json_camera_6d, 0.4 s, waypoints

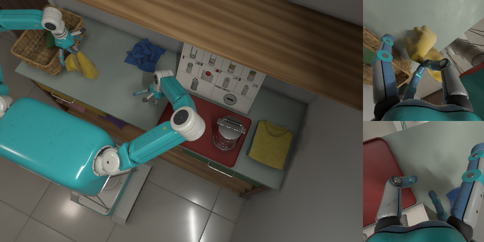R -132 -117 1312, -28 28 92, -3 -96 28, 36, tips 0 -25 123, 96 0 108, 0 25 123, -96 0 108. L -507 -321 1260, 0 36 93, 91 38 -14, 0, tips 0 10 121, 75 0 122, 0 -3 122, -76 0 121. Base. Camera 1330, 0 -34 -94
{"right": {"position": [-0.132, -0.117, 1.312], "rotation": [-0.960, -0.048, -0.276, -0.032, -0.960, 0.278], "gripper": 0.036, "thumb": [0.000, -0.025, 0.123], "index": [0.096, 0.000, 0.108], "middle": [0.000, 0.025, 0.123], "ring": [-0.096, 0.000, 0.108]}, "left": {"position": [-0.507, -0.321, 1.260], "rotation": [0.406, -0.854, 0.327, 0.914, 0.381, -0.140], "gripper": 0.000, "thumb": [0.000, 0.010, 0.121], "index": [0.075, 0.000, 0.122], "middle": [0.000, -0.003, 0.122], "ring": [-0.076, 0.000, 0.121]}, "base": [0.000, 0.000, 0.000]}

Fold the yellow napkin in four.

{"right": {"position": [-0.146, -0.119, 1.311], "rotation": [-0.926, -0.198, -0.320, 0.107, -0.954, 0.281], "gripper": 0.036, "thumb": [0.000, -0.025, 0.123], "index": [0.096, 0.000, 0.109], "middle": [0.000, 0.025, 0.123], "ring": [-0.096, 0.000, 0.108]}, "left": {"position": [-0.493, -0.317, 1.251], "rotation": [0.411, -0.852, 0.325, 0.912, 0.385, -0.144], "gripper": 0.000, "thumb": [0.000, -0.012, 0.104], "index": [0.075, 0.000, 0.122], "middle": [0.000, 0.029, 0.091], "ring": [-0.077, 0.000, 0.121]}, "base": [0.000, 0.000, 0.001]}
